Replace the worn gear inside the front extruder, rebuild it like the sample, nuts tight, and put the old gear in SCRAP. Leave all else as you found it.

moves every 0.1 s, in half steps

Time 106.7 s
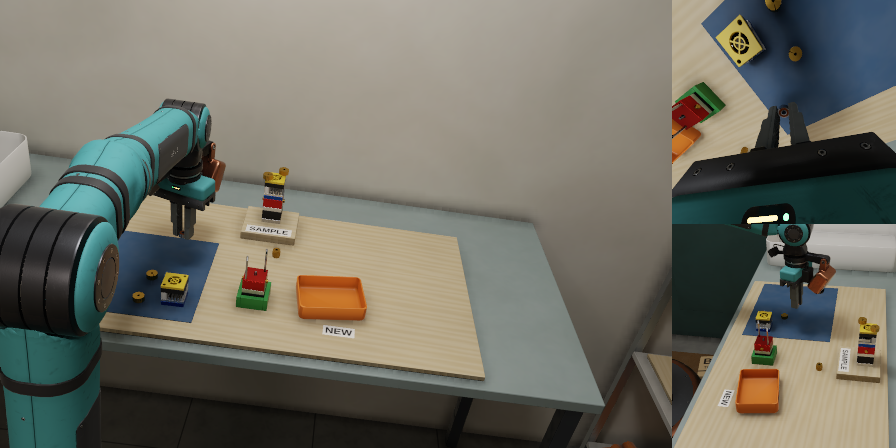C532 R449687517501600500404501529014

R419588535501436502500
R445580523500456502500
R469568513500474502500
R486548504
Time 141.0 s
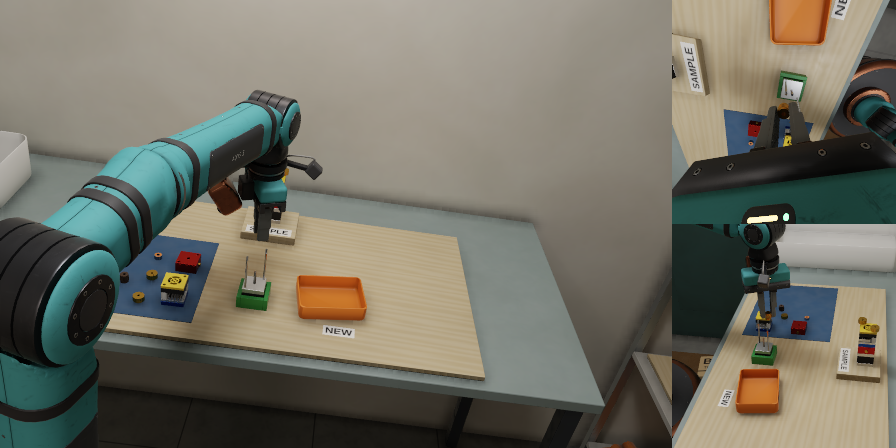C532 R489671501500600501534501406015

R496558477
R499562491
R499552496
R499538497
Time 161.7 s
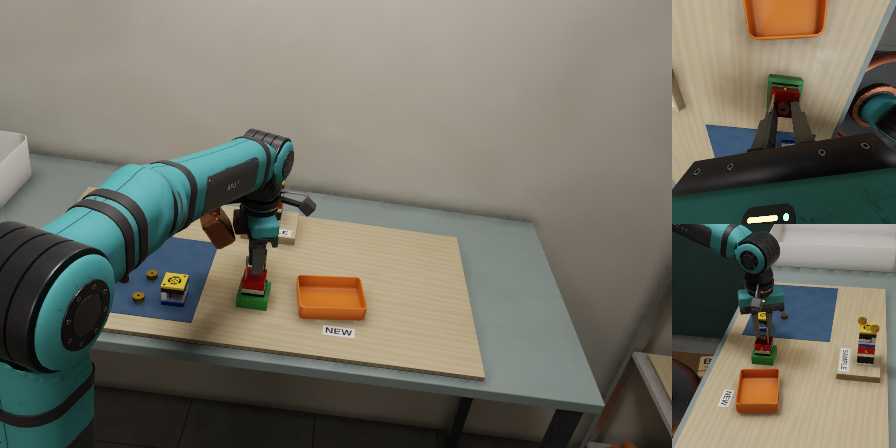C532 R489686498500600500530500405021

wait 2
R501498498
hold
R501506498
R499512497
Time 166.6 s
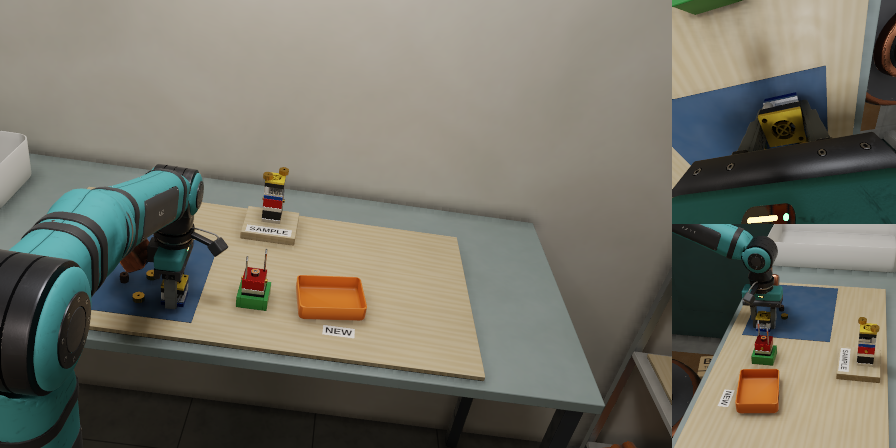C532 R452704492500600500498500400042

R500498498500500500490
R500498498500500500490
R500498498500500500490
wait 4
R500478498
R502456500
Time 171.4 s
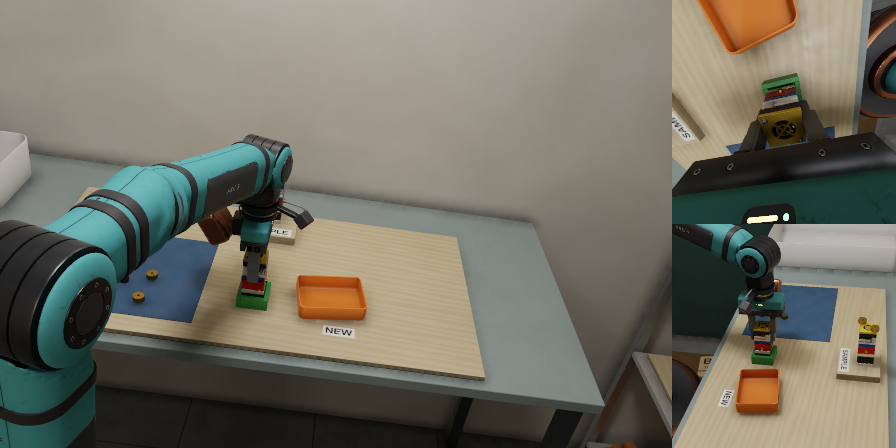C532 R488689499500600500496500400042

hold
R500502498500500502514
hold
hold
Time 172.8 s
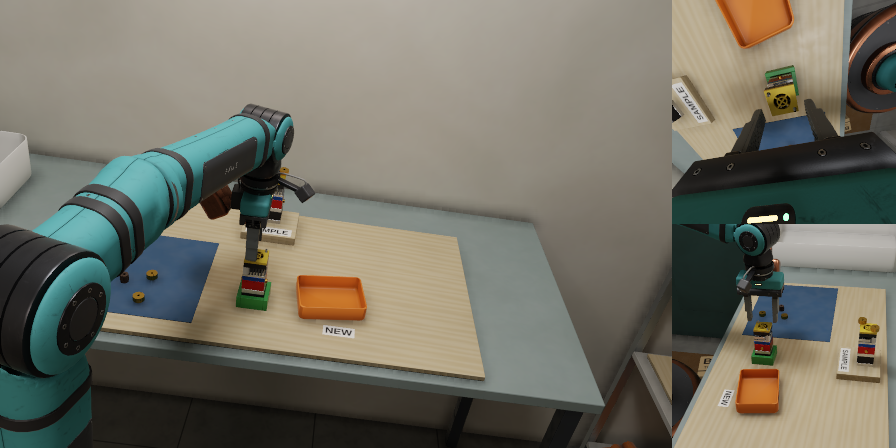C532 R486674498500600500498500400056

R398482476500470500500
R374508472500464500500
R365526470500462500474
R364540471500462500500
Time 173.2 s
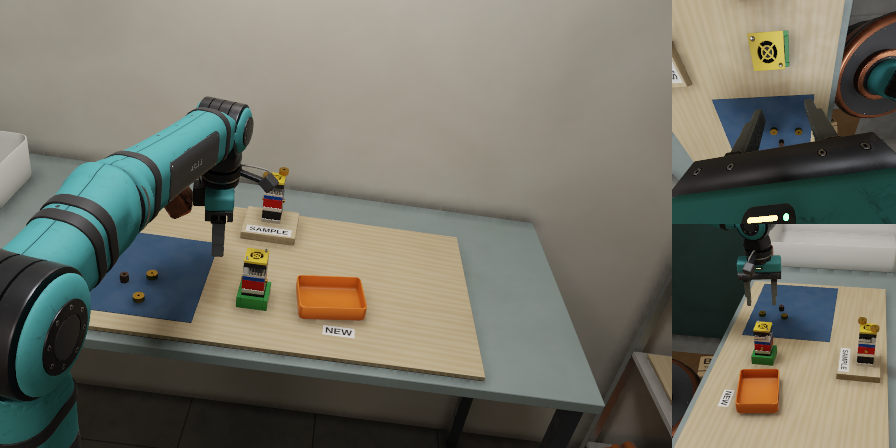C532 R468674494501600500516500401051

R367550470500462502500
R373564472500462502500
R381574473499464502500
R398584477499470502500
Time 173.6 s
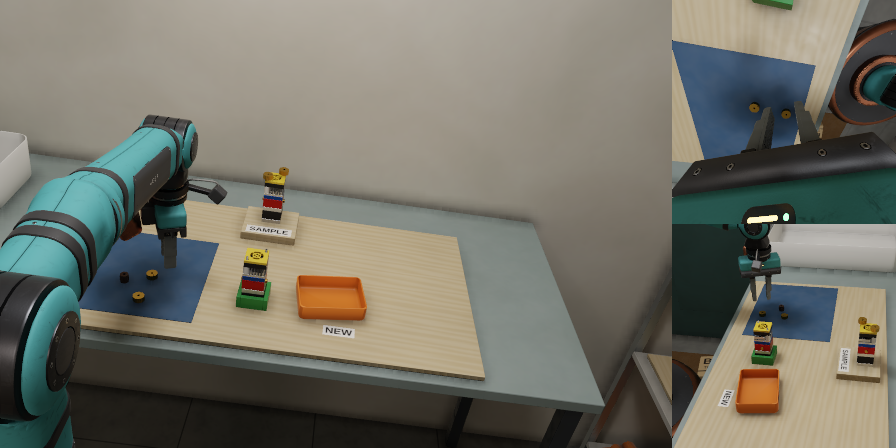C532 R448683490501600500537500407030

R419586481499478502500
R448578488501486503500
R472560493
R488536496
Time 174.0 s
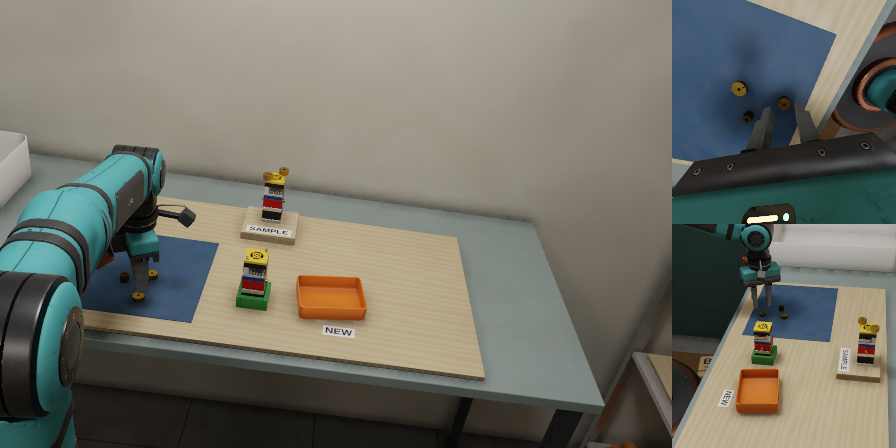C532 R437696488500600500546500411030

hold
hold
R501498498500500500500
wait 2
R501514498
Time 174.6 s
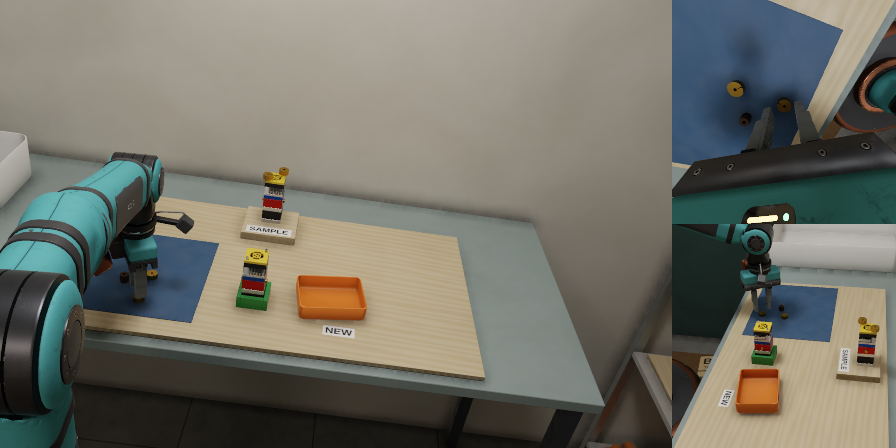C532 R437698488500600500546500411030

R502528496
R502536496
R499530497
R499518497
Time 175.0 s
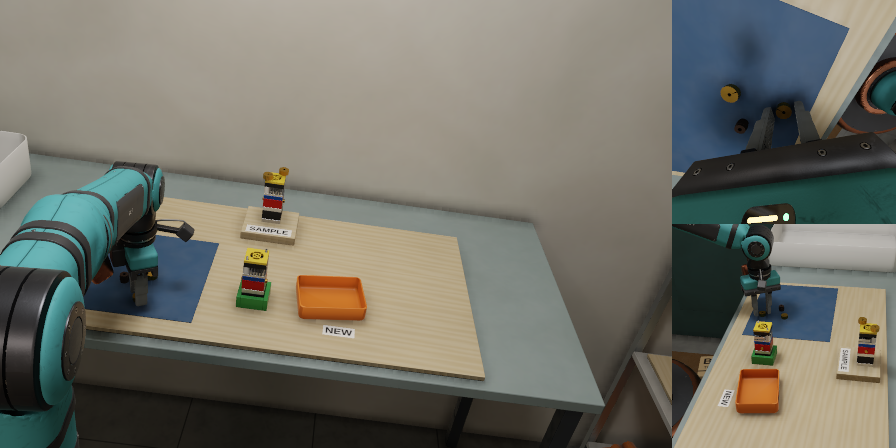C532 R437703488500600500546500411030

hold
hold
R501498498500500500470
hold
hold
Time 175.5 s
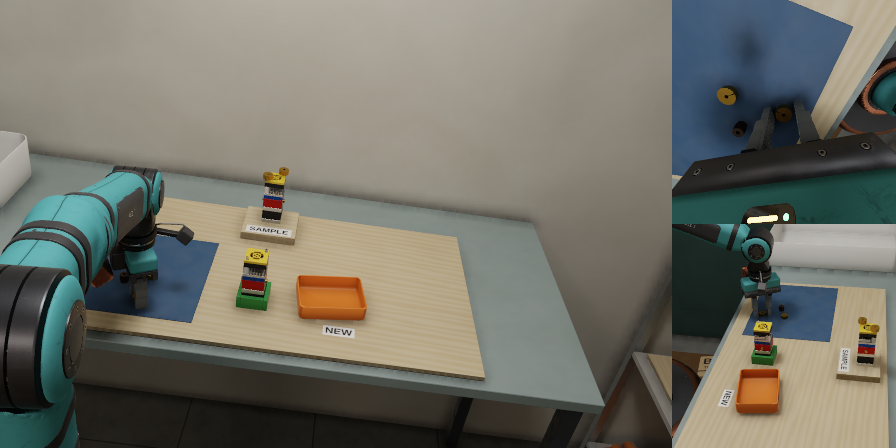C532 R437704488500600500546500411030

hold
hold
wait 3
R503478499500498500500
R507456499
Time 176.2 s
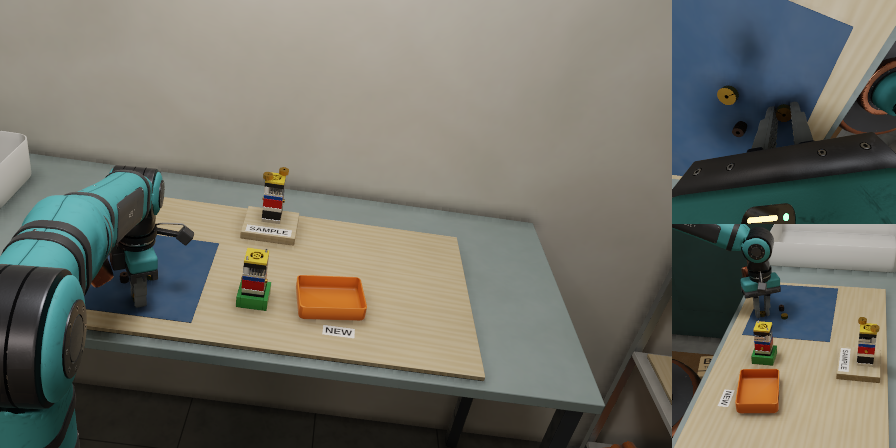C532 R437704488500600500546500411020

R528428503500492500500
R549412506500488500500
R575406508500482500500
R591410510500478500500
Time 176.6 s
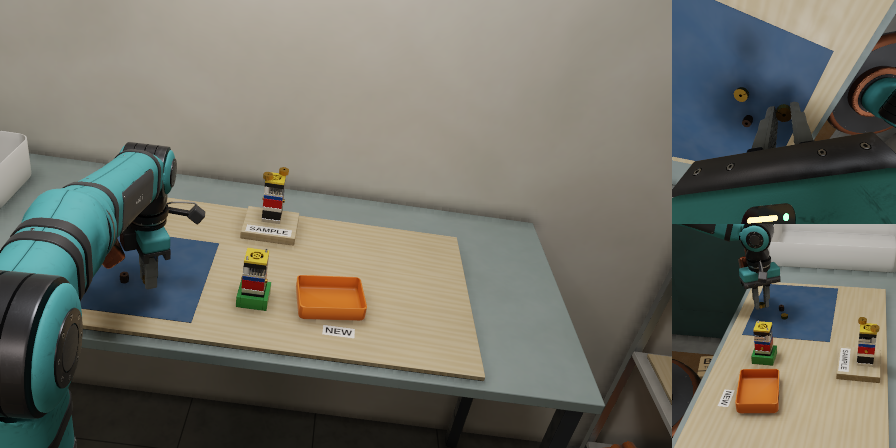C532 R443692489499600500551500414020

R602416512501474498500
R609422515501472498500
R613428516501472498500
R616436515500472497500
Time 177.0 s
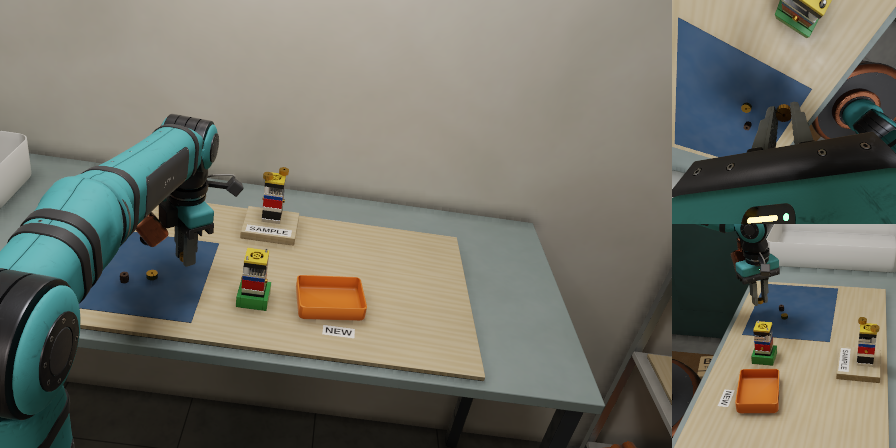C532 R460679491499600500564501423020

R618446514500472497500
R616456515500472497500
R601474514499476499500
R580492512501480499500
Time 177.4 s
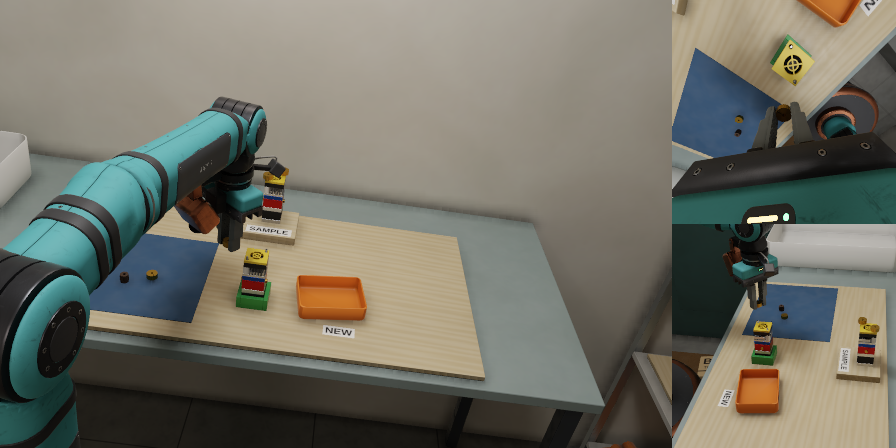C532 R478671494499600500575501433020

R551510506
R527516501502492499500
R509514498
hold
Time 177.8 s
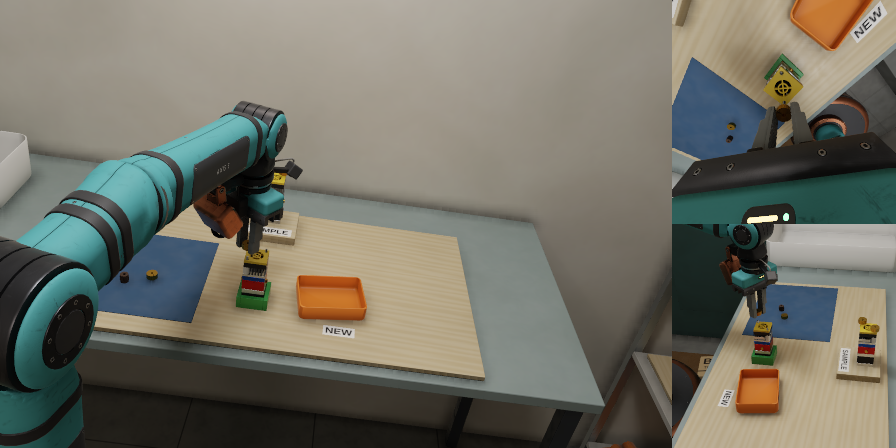C532 R485673495500600501579501438020

hold
hold
hold
R499500498
R499504498
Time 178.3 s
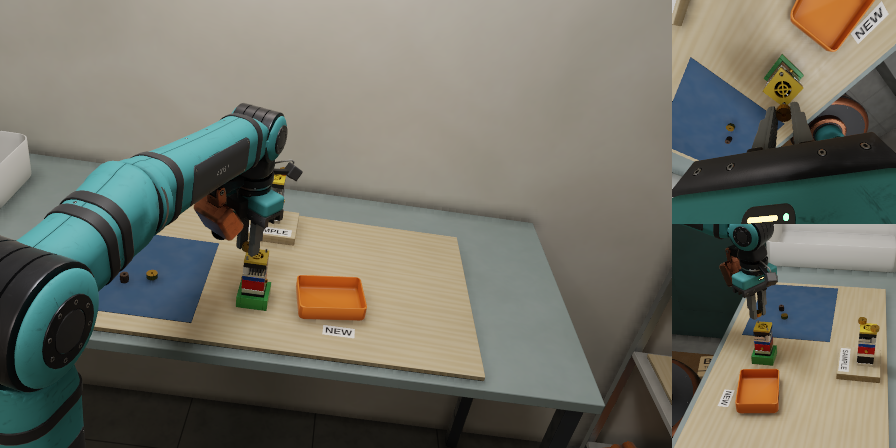C532 R485674495500600500579500438020

R499508498
R500512497
R500514497
R500512497
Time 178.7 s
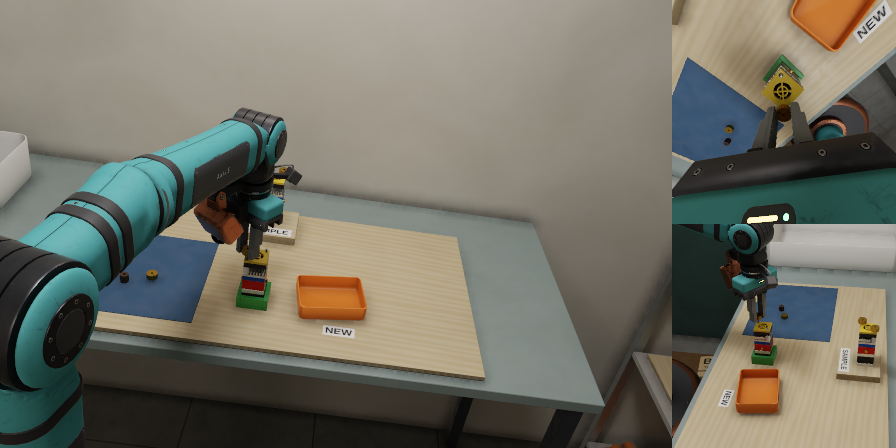C532 R485676495500600500579500438020

R499510498
R499508498
R499506498
hold
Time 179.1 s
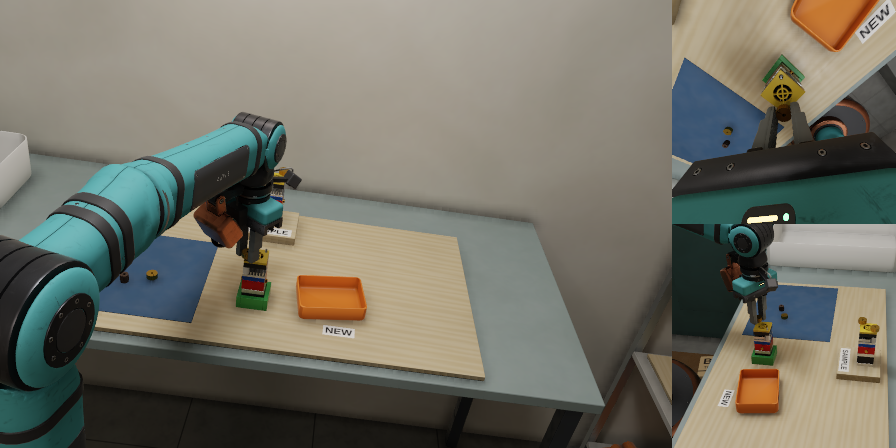C532 R485678495500600500579500438020

hold
R499500498500518500500
R499500498500538500500
R499500498500578500500
R499500499500610500500
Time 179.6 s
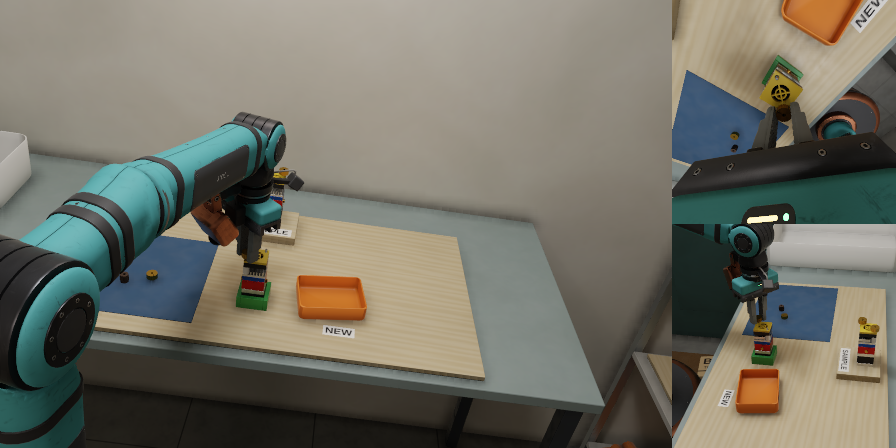C532 R485678495500600500567500426020

R499500499500636500500
R499500497500646500500
R499500497500650500500
R500500498500650500500
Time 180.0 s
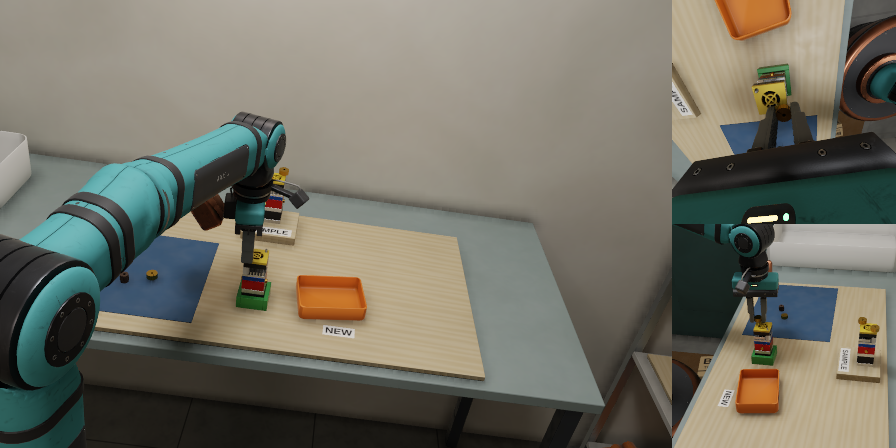C532 R485678495500600500496500400020

R500500498500650500500
R500500498500650500500
R499500498500652500500
R499500498500652500500
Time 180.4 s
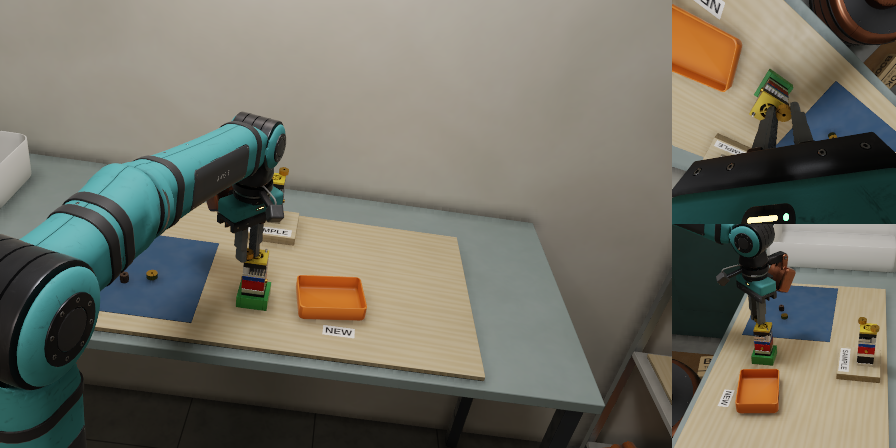C532 R485678495500600500423500436020

R498500499500652500500
R499500497500650500500
R499500498500650500500
R500500498500650500500
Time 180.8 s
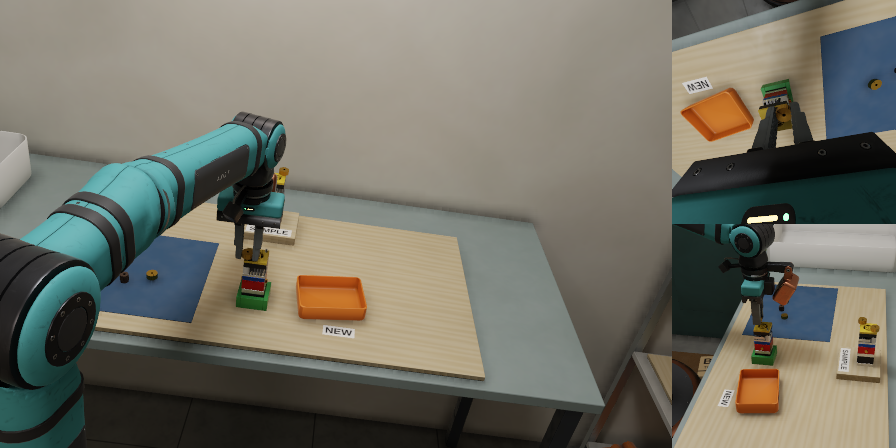C532 R485678495500600500400500504020

R500500498500650500500
R499500498500650500500
R499500498500652500500
R499500499500652500500
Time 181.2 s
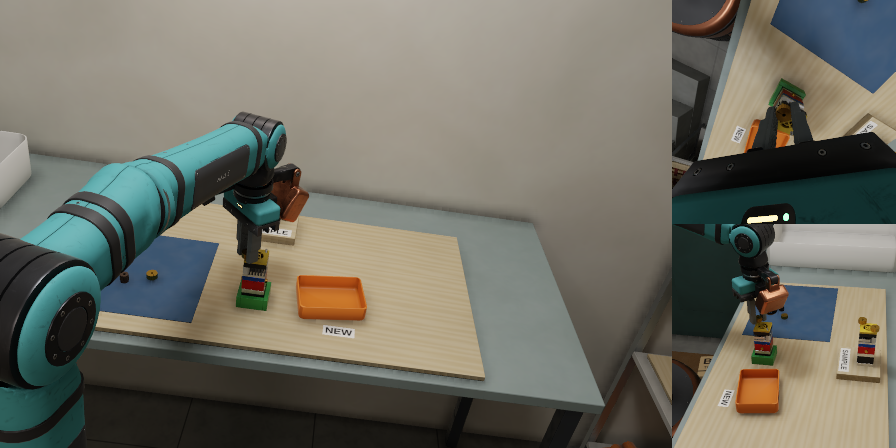C532 R485678495500600500444500583020

R499500497500652500500
R499500497500650500500
R500498498500650500500
R500498498500650500500
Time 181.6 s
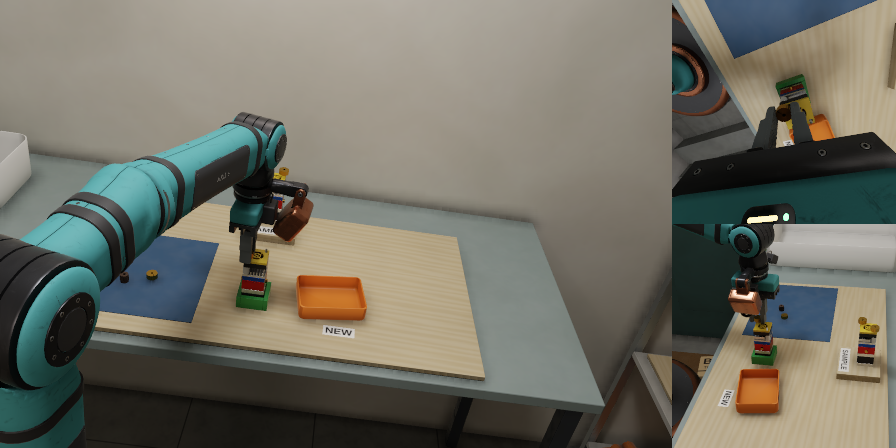C532 R485678495500600500524500597020

R500498498500650500500
R499498498500650500500
R499498498500650500500
R498498499498642499500
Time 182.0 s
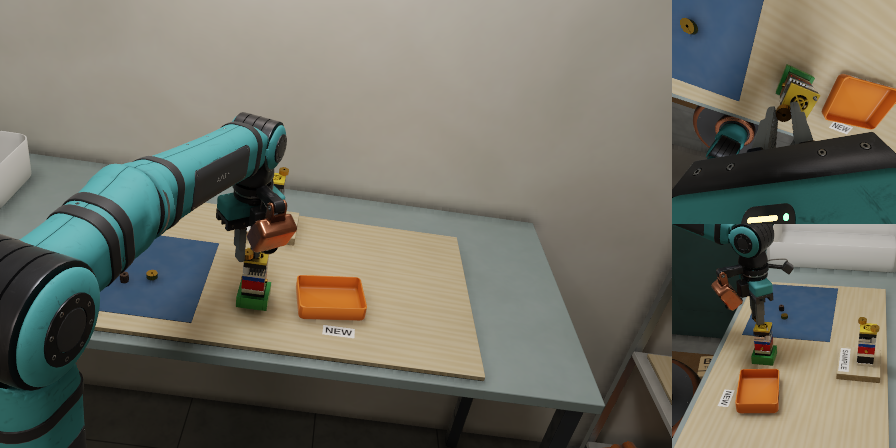C532 R485678495500600500588500547020

R499498497498602499500
R501498498500556500500
R500498498500520500500
hold
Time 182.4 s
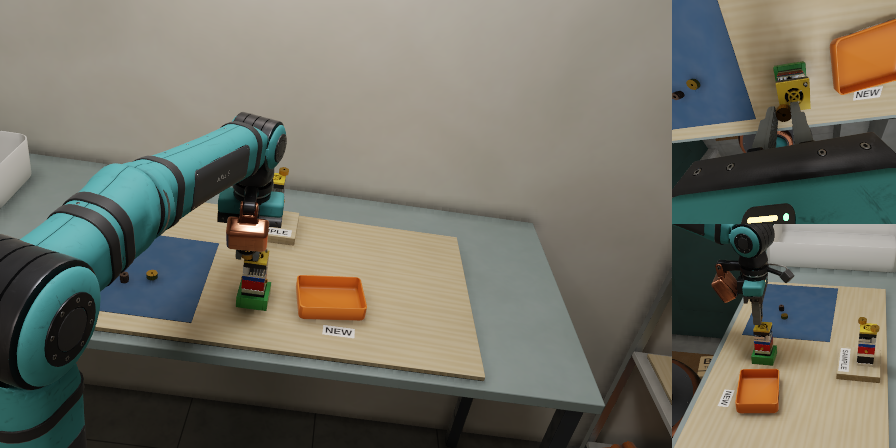C532 R485678495500600500600500504020

hold
hold
R500498498500502500510
hold
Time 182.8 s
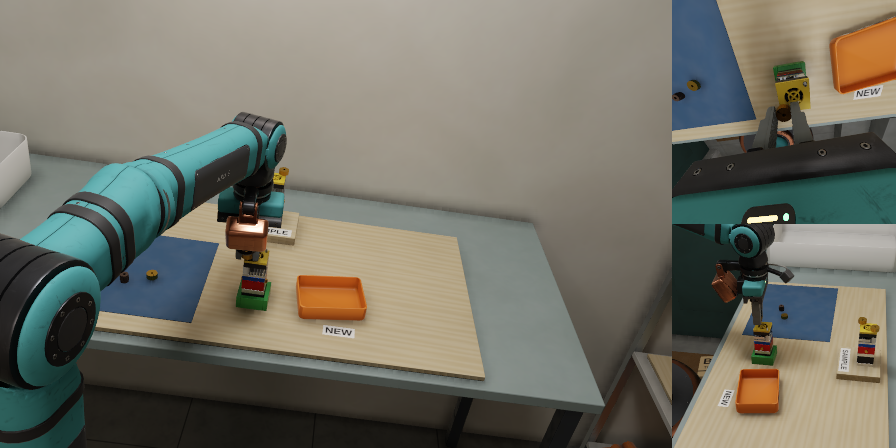C532 R485678495500600500600500503029

hold
hold
R498498498500474500500
R498498498500430500500
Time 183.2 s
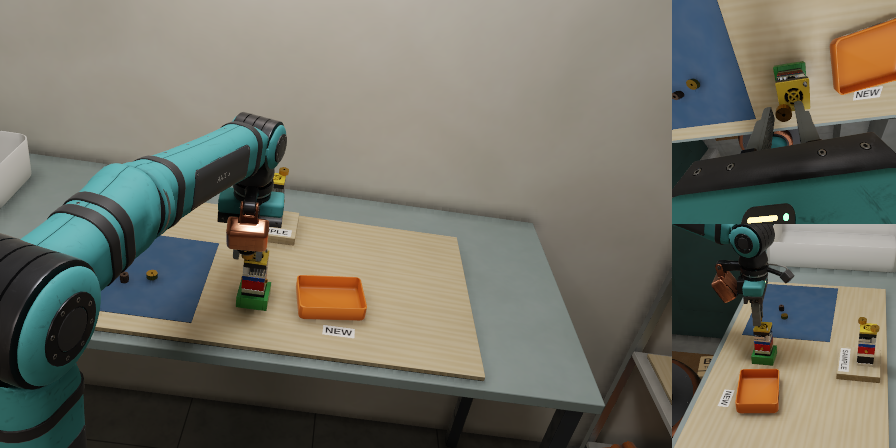C532 R485678495500600500600500504030

R498498498500388500500
R500498498500362500500
R501498498500354500500
R498498499500350500500
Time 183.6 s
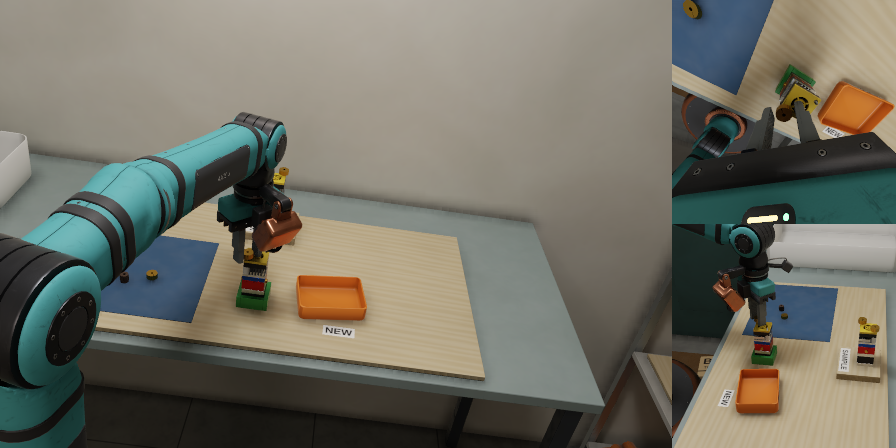C532 R485678495500600499568501573030

R498498499500350500500
R499498498502350499500
R499498498502352499500
R500498498502352500500
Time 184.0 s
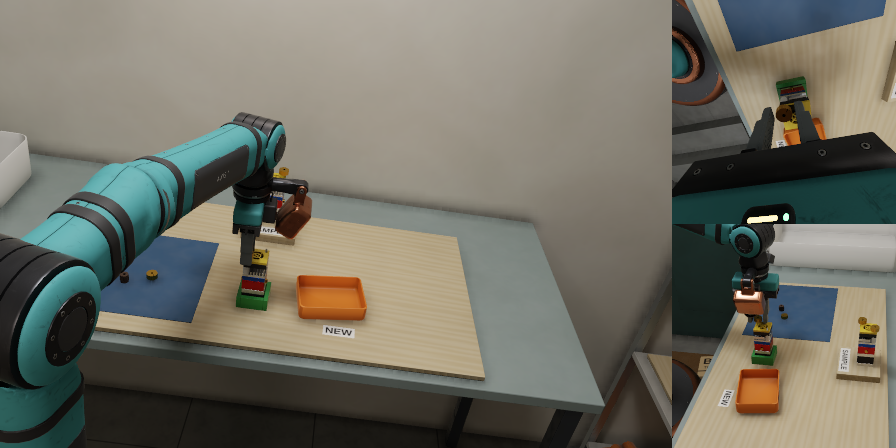C532 R485678495500600500501500600030

R500498498500352500500
R500498498500350500500
R499498497500350500500
R500498497500350500500
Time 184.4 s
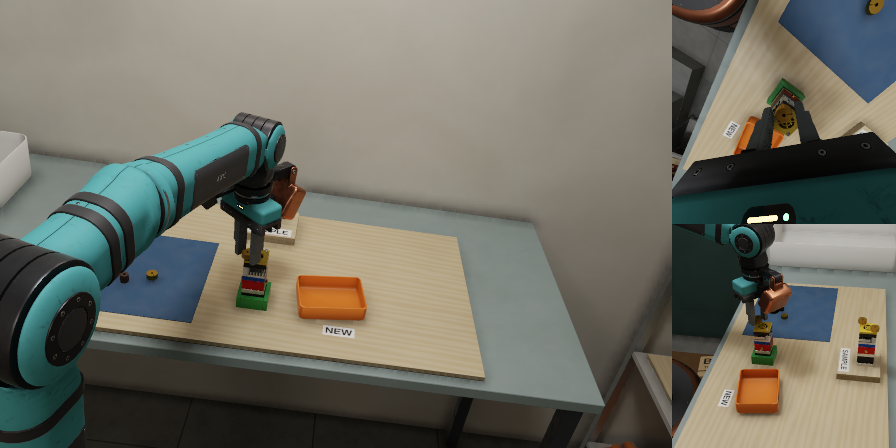C532 R485678495500600500420500560030

R499498499500350500500
R499498498500350500500
R499498498500352500500
R500496498500352502500
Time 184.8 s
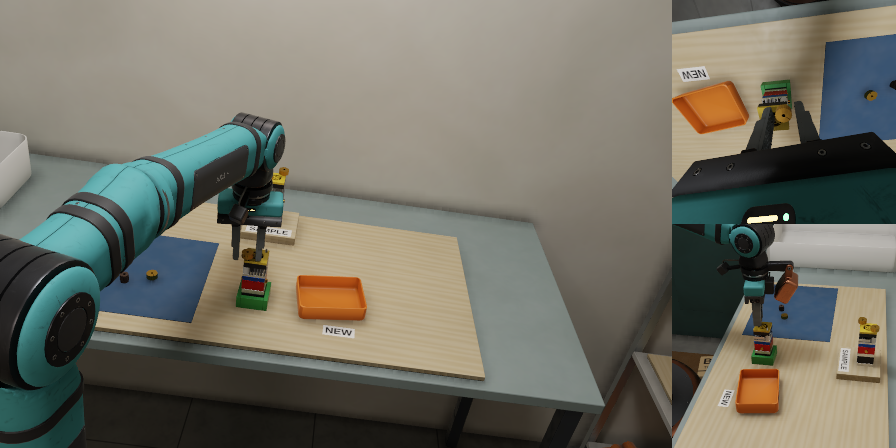C532 R485678495501600500402501481030

R500496498500352502500
R501498498499350502500
R499498497500350500500
R498498499500350500500
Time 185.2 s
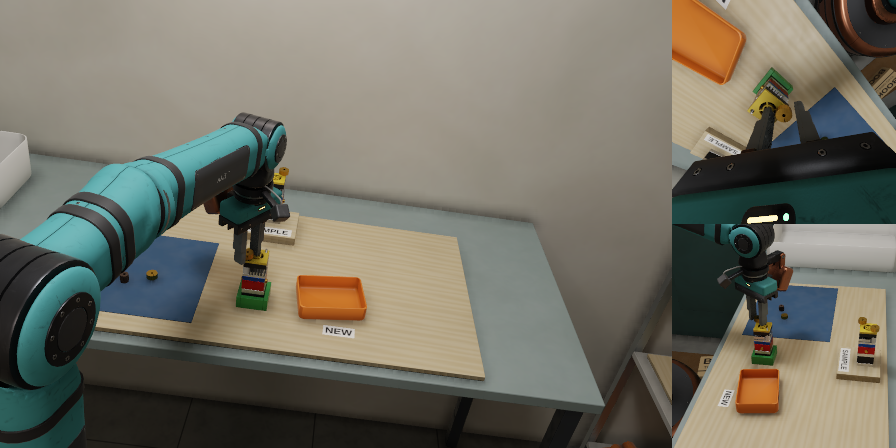C532 R485678495500600500449500414030

R499498498500350500500
R499498498500352500500
R500498498500352500500
R500498498500352500500
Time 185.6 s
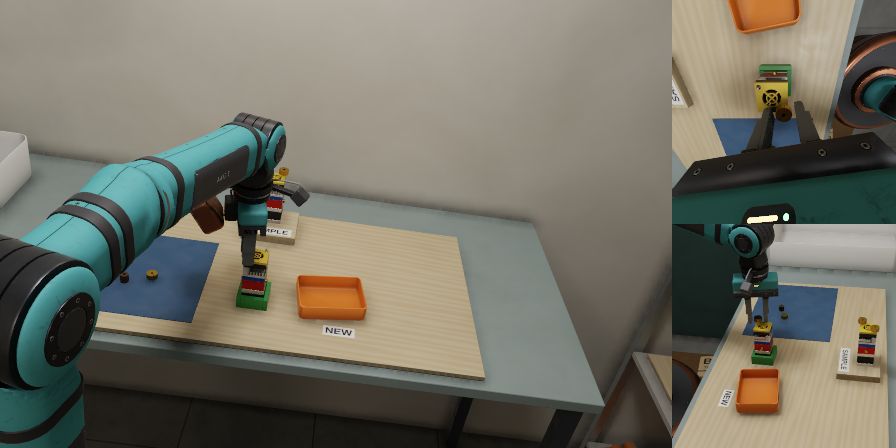C532 R485678495500600500529500404030

R500498498500366500500
R501498498500396500500
R498498499500432500500
R499498499
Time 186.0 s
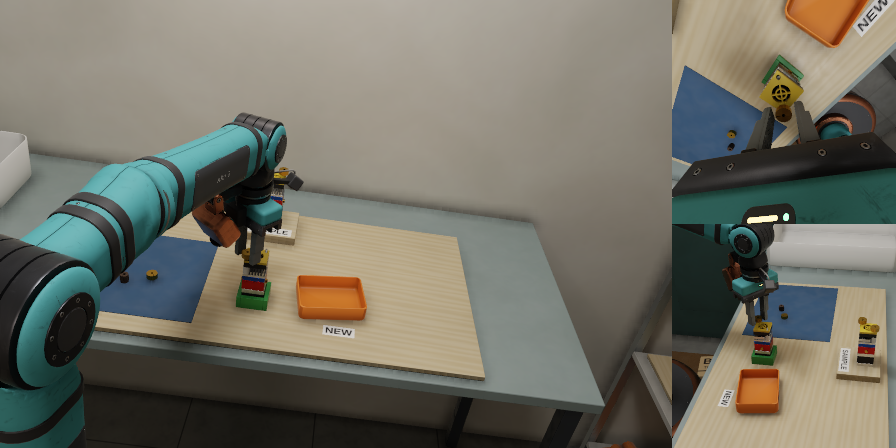C532 R485678495500600500576500435030

R499498499500486500500
hold
R500498497500500500470
hold
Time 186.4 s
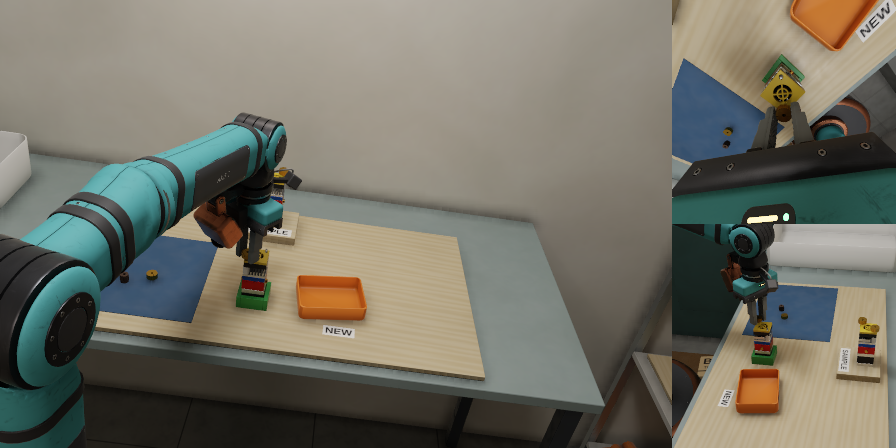C532 R485678495500600500578500438020

hold
hold
R499498498500508500500
R499498498500524500500
R499498498500556500500
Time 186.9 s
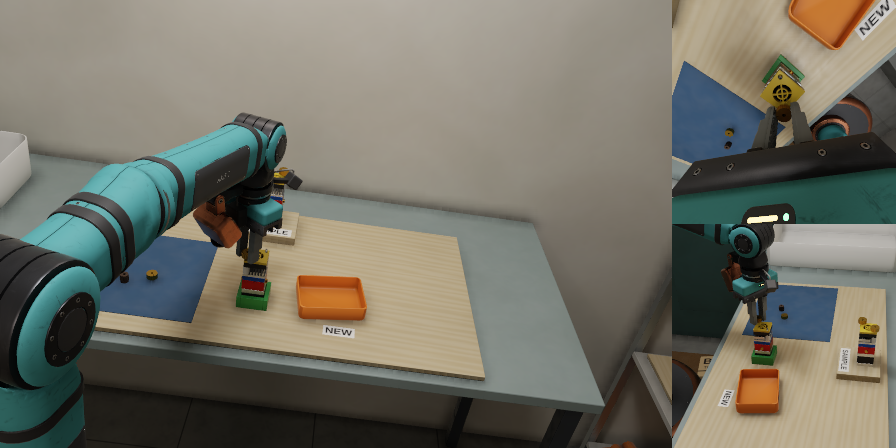C532 R485678495500600500576500434020

R499498498500594500500
R499498499500624500500
R500498497500640500500
R501498498500646500500
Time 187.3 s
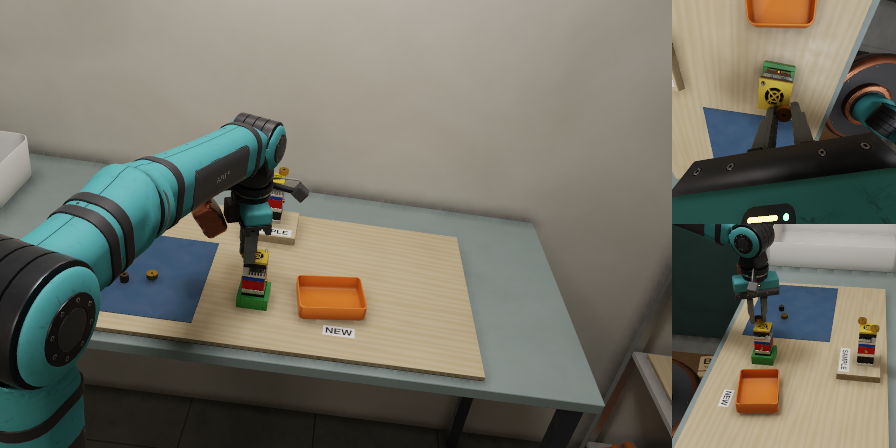C532 R485678495500600500526500403020

R501498498500648500500
R500498498500650500500
R500498498500650500500
R499498498500650500500
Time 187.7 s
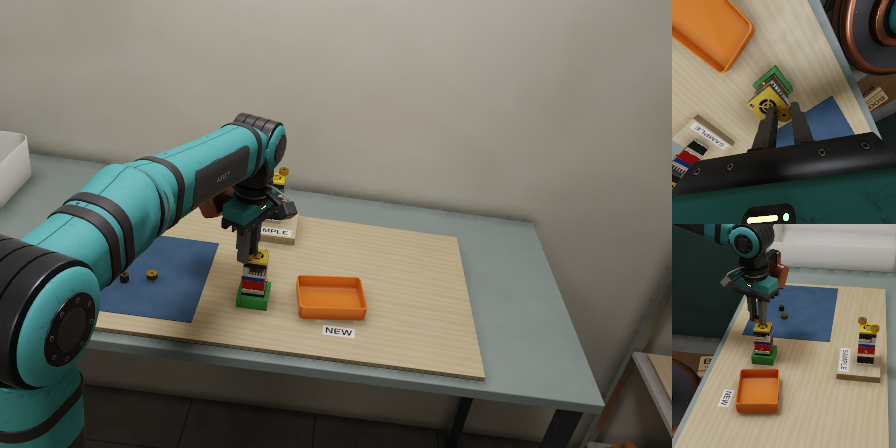C532 R485678495500600500446500416020

R499498498500650500500
R499498499500650500500
R499498497500650500500
R499498497500650500500
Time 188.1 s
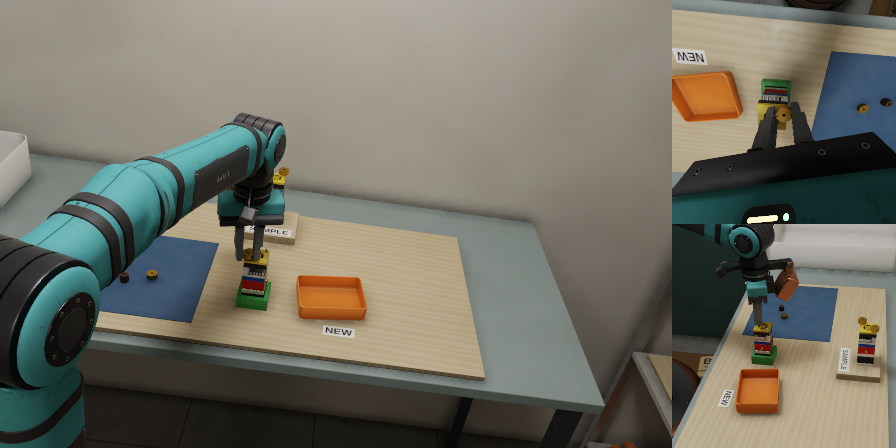C532 R485678495500600500401500484020

R498498498500650500500
R500498498500648500500
R499498498500648500500
R499498498500648500500
